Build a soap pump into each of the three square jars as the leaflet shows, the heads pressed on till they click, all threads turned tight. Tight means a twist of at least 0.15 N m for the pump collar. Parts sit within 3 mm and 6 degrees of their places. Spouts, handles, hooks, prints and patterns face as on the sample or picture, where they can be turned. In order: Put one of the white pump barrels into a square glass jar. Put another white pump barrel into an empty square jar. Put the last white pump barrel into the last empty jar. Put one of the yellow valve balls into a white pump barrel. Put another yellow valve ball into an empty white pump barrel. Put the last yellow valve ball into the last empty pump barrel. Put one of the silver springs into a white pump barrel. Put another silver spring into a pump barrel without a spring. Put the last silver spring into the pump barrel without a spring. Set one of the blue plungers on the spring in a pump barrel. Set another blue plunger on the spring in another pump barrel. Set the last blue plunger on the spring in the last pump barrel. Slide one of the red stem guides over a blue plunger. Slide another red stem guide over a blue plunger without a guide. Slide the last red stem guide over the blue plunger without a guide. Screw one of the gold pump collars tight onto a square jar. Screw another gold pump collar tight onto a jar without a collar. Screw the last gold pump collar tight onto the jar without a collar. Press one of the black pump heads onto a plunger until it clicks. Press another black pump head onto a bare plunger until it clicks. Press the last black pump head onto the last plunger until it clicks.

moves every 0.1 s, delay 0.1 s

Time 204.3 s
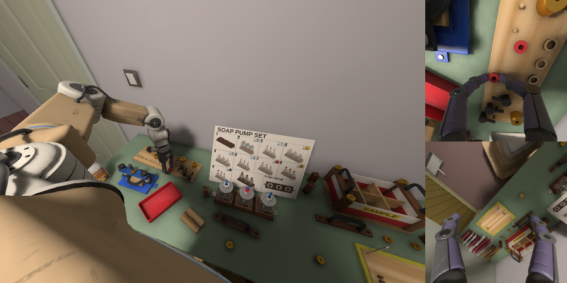C542 R602565232500600500462500593126t500426646i500574647e611490178 L445648364500600500515500599015t500512645i500480646e412543338 E538542

Lt500492497i500515495
Lt500495498i500509497
hold
hold
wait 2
L501498498
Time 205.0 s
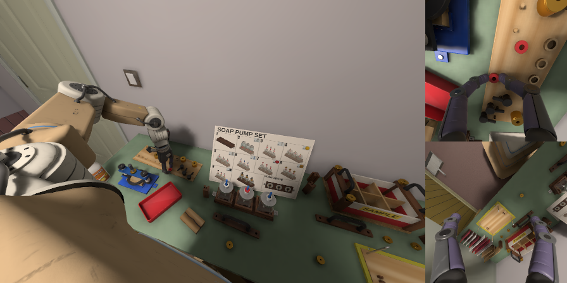C542 R602565232500600500462500593126t500426646i500574647e611490178 L445648364500600500515500599015t500512645i500480646e412543338 E538542

hold
hold
hold
L501493498
L503487497500501500500
L512481492500503501500
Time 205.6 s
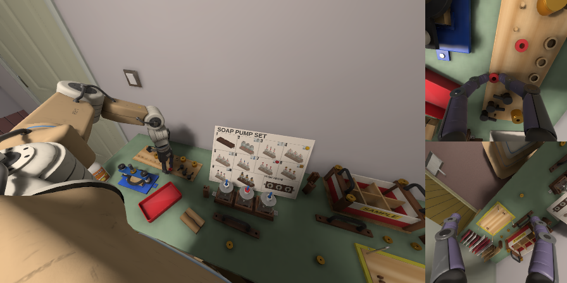C542 R602565232500600500462500593126t500426646i500574647e611490178 L446647363500600500515500599015t500512645i500480646e412543337 E538542

L524477486500507501500
L535476481500512500500t500494498i500510497
L540477478499517500500t500492497i500513496
L543478476499521500500t500490496i500515495
L543478475500524500500t500489495i500517494
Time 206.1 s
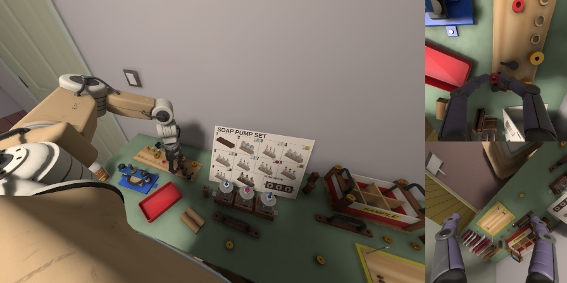C542 R602565232500600500462500593126t500426646i500574647e610490178 L463635354500600500538500592014t500512646i500481646e419538341 E538542

L544478475500526500500t500493497i500510497e536486511
L543478475500527500500t500494498i500509498
L543479475499528500500
L542480475499528500500i500509497
L542479476500527500500
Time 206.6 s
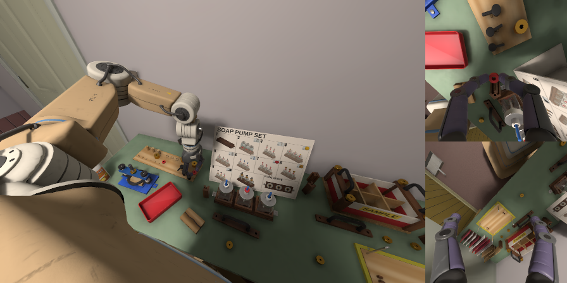C542 R602565232500600500462500593126t500426646i500574647e610490178 L483626343499600500574500568015t500512646i500480647e434533345 E538542

L544478475500526500500e545483500
L543479475499523500500e548476494
L542479476499520500500e545475491
L538480478500516500500
L533483481500512499500
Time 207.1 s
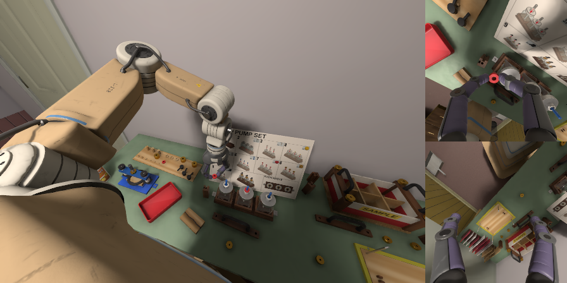C542 R602565232500600500462500593126t500426646i500574647e610490178 L507614329499600501596501529015t500512646i500480646e461521342 E538542

L524487486
L515492491
L506496496500500500500
hold
hold
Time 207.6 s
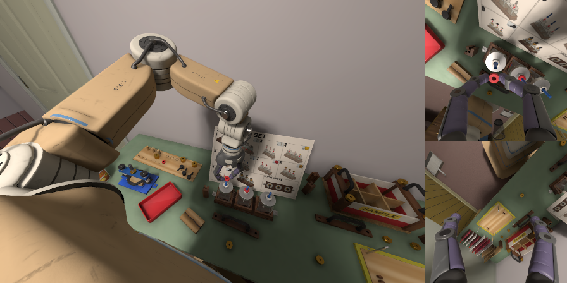C542 R602565232500600500462500593126t500426646i500574647e610491178 L515611325499600501597501523015t500512646i500480646e468519339 E538542

hold
L499499499
hold
L499500501
L499501503499500499500
L500502505
L500503505
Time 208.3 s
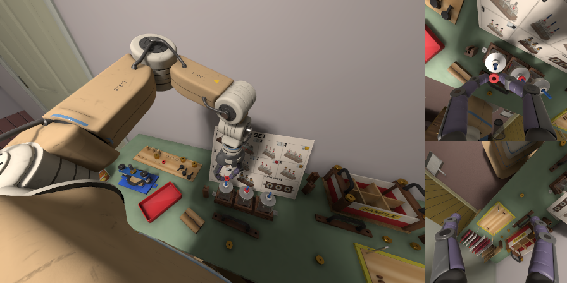C542 R602565232500600500462500593126t500426646i500574647e610491178 L515611326500600500597500523015t500512646i500480646e468520340 E538542

L500505503
L500506501
L499507500
L499508500
L499511499
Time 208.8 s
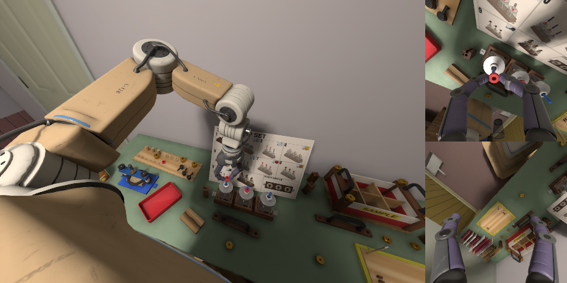C542 R602565232500600500462500593126t500426646i500574647e610491178 L515615328500600500597500523015t500512646i500480646e468522340 E538542

L499514499
L499516499t500494497
L499514499
L499510499
L498507500
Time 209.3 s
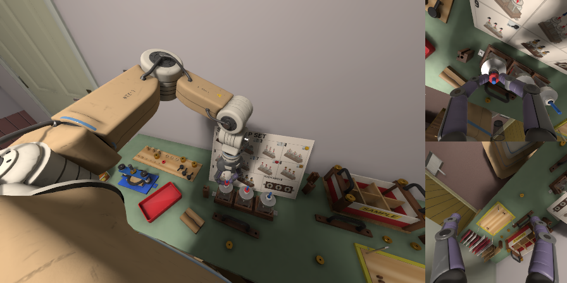C542 R602565232500600500462500593126t500426646i500574647e610491178 L515622327500600499597500523015t500512645i500481646e470527341 E538542

L499503500
hold
L499499499
hold
Lt500496498i500507498
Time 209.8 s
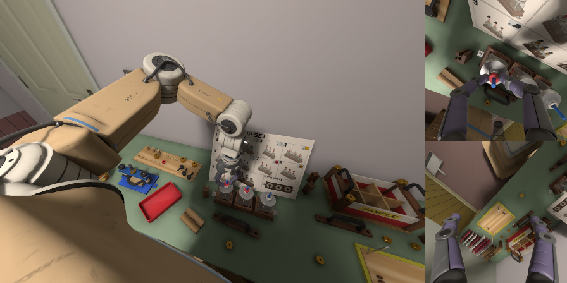C542 R602565232500600500462500593126t500426646i500574647e610491178 L515624327500600500597500523015t500512645i500481646e470528341 E538542

Lt500498499i500502499
Lt500501500i500499500
Lt500503500i500497500
Lt500503500i500497500
Li500498500
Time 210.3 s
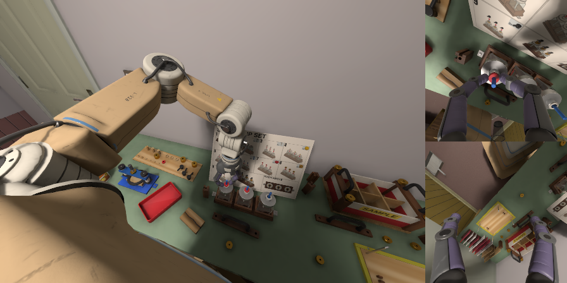C542 R602565232500600500462500593126t500426646i500574647e610491178 L515624327500600500597500523019t500514645i500478646e470528341 E538542

L499498500t500506500
L499493500t500506500i500501500
L496488501
L485486507500497500500
L473487515500494500500
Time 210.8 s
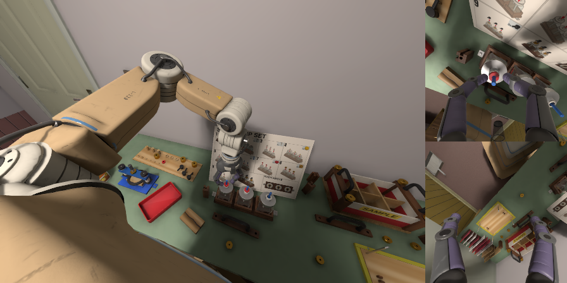C542 R602565232500600500462500593126t500426646i500574647e610491178 L515622328500600500597500523027t500521645i500478646e469527341 E538542

L462495522500490500500
L456505524500486500500e457502508
L453511526500482500500t500501500
L454511526500479500500
L455512525500477501500
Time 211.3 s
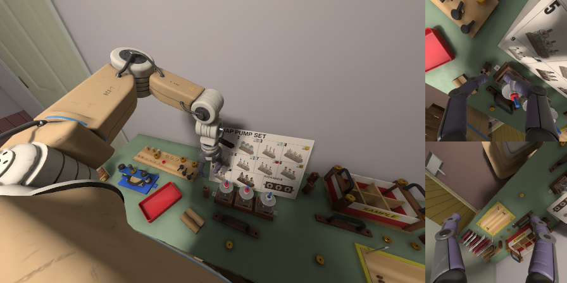C542 R602565232500600500462500593126t500426646i500574647e610491178 L494622340501600500588500547027t500522645i500478646e444528345 E538542

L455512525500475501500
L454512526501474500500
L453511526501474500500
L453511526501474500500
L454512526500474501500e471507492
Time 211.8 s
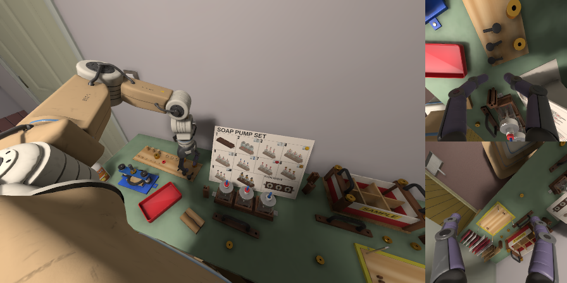C542 R602565232500600500462500593126t500426646i500574647e611491178 L470629354501600500559500581028t500522645i500478646e423534342 E538542

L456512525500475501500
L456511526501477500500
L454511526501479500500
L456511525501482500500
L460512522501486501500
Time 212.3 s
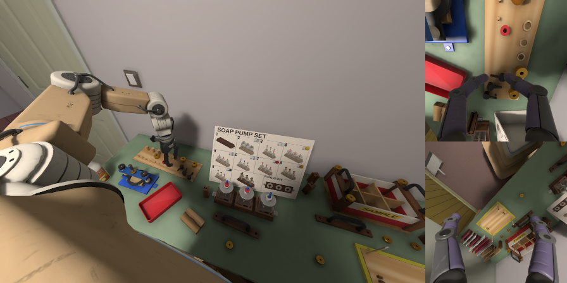C542 R602565232500600500462500593126t500426646i500574647e611491178 L447636368501600499521500598028t500522645i500478646e412538337 E538542

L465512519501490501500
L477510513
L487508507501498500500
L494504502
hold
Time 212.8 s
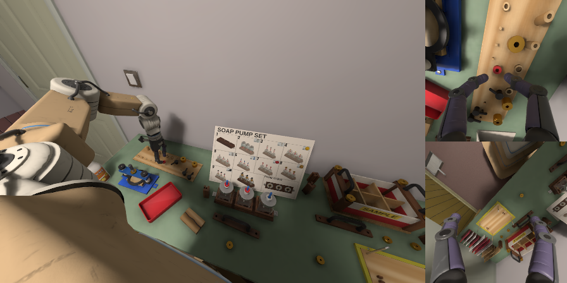C542 R603565232500600500462500593126t500426646i500574647e611491178 L434642376500600500508500600028t500522645i500478646e411541337 E538542

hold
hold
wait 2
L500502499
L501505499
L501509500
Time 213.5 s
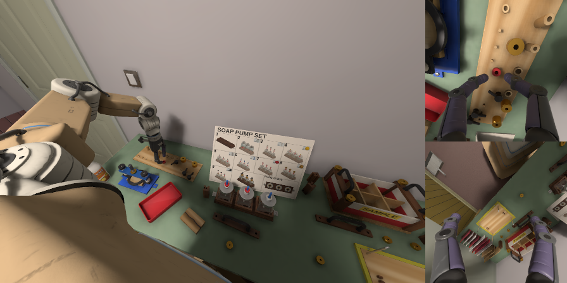C542 R603565232500600500462500593126t500426646i500574647e611491178 L433643376500600500508500600028t500522645i500478646e411542337 E538542

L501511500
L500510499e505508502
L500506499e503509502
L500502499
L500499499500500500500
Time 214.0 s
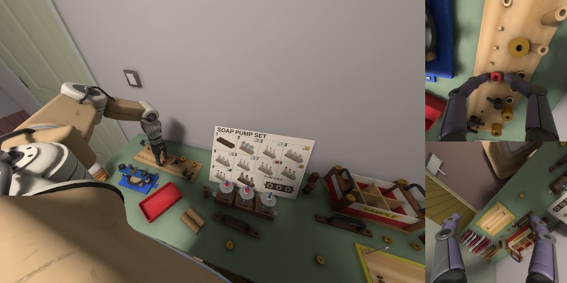C542 R602565232500600500462500593126t500426646i500574647e611491178 L434648376500600500508500600028t500522645i500478646e413544338 E538542

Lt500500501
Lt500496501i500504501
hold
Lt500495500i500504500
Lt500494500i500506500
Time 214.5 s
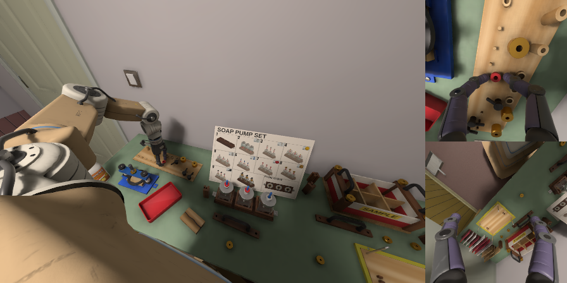C542 R603565232500600500462500593126t500426646i500574647e611491178 L434648376500600500508500600023t500520646i500480647e413545338 E538542

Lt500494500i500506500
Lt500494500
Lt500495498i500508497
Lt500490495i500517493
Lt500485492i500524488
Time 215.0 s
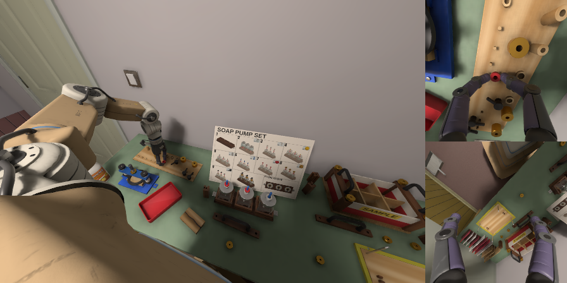C542 R603565232500600500462500593126t500426646i500574647e611491178 L434648376500600500508500600016t500515647i500483648e413545338 E538542

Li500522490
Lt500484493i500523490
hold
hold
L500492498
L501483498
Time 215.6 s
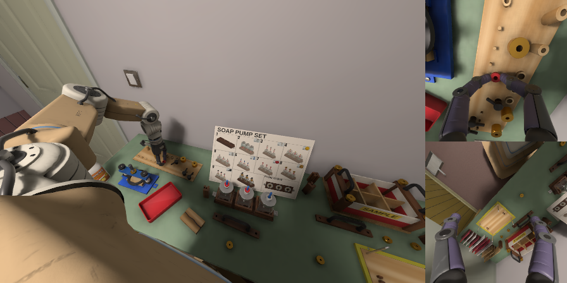C542 R602565232500600500462500593126t500426646i500574647e611491178 L434648376500600500508500600013t500515646i500484646e413545338 E538542

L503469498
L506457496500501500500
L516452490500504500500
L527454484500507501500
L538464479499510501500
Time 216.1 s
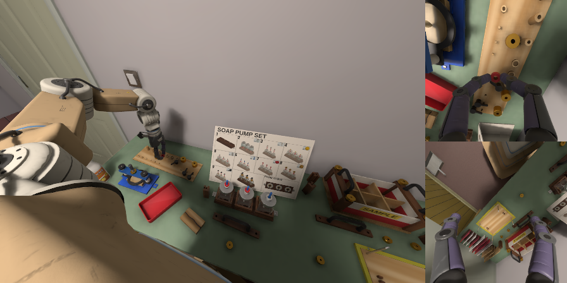C542 R603565232500600500462500593126t500426646i500574647e611491178 L437633374501600501510499599014t500515646i500484646e408539335 E538542

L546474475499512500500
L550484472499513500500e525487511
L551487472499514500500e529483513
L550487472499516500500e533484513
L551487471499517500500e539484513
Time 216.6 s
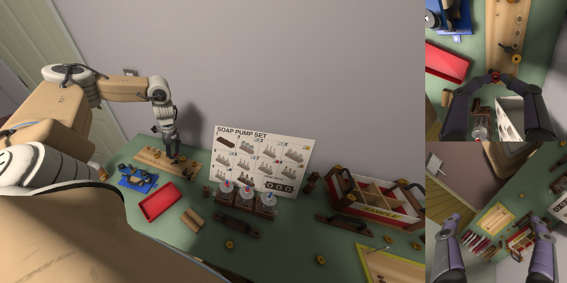C542 R602564232500600500463500593126t500426646i500574647e610490178 L460620362500600501531500595014t500515646i500484646e416531339 E538542

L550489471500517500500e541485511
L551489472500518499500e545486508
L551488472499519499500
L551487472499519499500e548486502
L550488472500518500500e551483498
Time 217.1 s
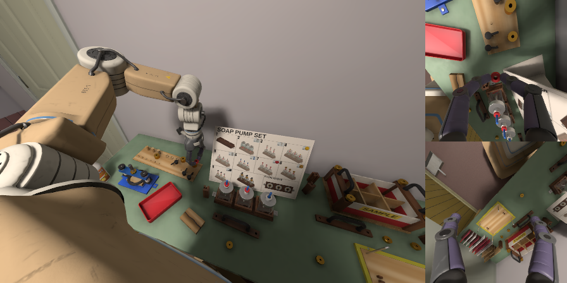C542 R602565232500600500462500593126t500426646i500574647e610491178 L486615348500600500560500580013t500515646i500484646e437525344 E538542

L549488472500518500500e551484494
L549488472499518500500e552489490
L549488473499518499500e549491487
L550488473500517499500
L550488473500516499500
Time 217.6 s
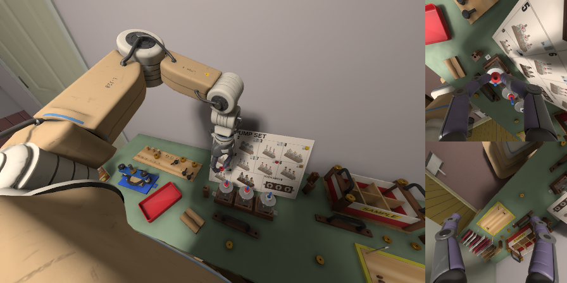C542 R602565232500600500462500593126t500426646i500574647e610490178 L515609333499600500584501554013t500515646i500484646e469516338 E538542

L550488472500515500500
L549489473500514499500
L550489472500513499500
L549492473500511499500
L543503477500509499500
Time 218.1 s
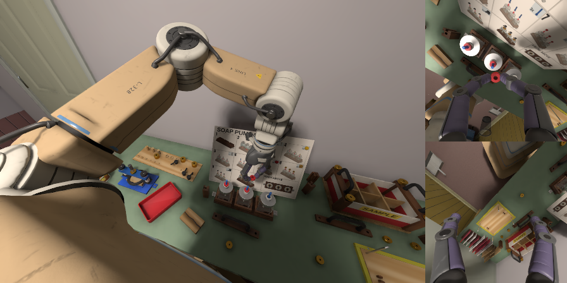C542 R602565232500600500462500593126t500426646i500574647e610490178 L539604320499600500595501532013t500515646i500484646e488515327 E538542

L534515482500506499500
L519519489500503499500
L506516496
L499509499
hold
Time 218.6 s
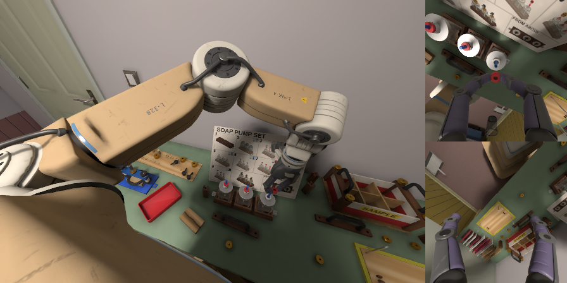C542 R602565232500600500463500593126t500426646i500574647e610490178 L554610312499600500597501523013t500515646i500484646e502521315 E538542

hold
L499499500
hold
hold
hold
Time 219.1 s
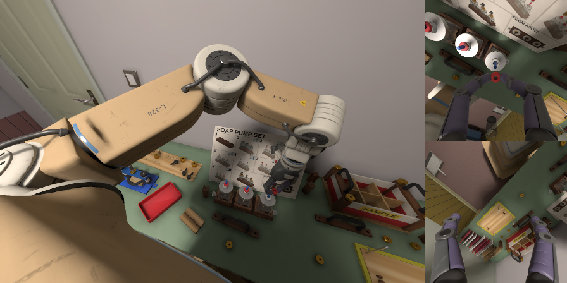C542 R602565232500600500462500593126t500426646i500574647e610490178 L554611312500600500597500523013t500515646i500484646e502521315 E538542

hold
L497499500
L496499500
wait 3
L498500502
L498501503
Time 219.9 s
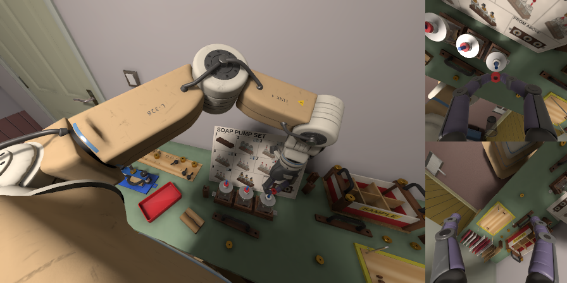C542 R602565232500600500462500593126t500426646i500574647e610490178 L553611312500600500597500523013t500515646i500484646e502521315 E538542

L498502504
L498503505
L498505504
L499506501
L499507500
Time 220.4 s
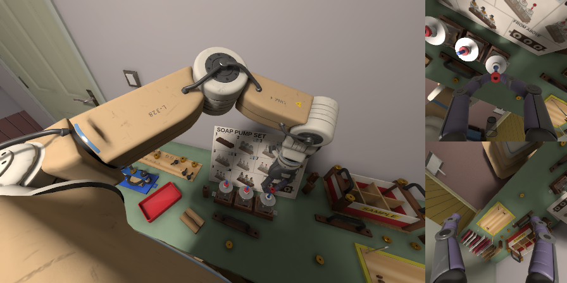C542 R602565232500600500462500593126t500426646i500574647e610490178 L553613314500600500597500523013t500515646i500484646e502523316 E538542

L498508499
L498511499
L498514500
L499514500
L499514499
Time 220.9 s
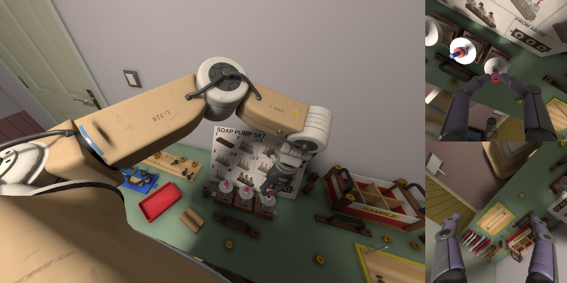C542 R602565232500600500462500593126t500426646i500574647e610490178 L553619314500600500597500523013t500515646i500484646e503527316 E538542

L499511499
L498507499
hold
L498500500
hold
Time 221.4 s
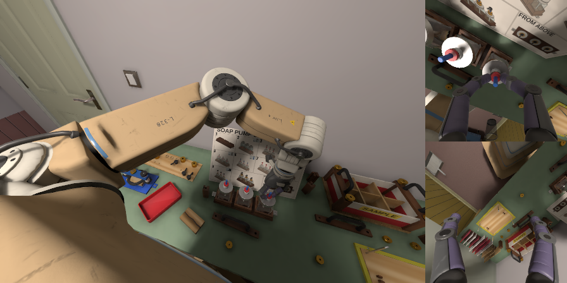C542 R602565232500600500462500593126t500426646i500574647e610490178 L553624314500600500597500523013t500515646i500484646e504530316 E538542

hold
Lt500489496i500518493
Lt500496499i500506498
Lt500501500i500499500
Lt500503500i500497500
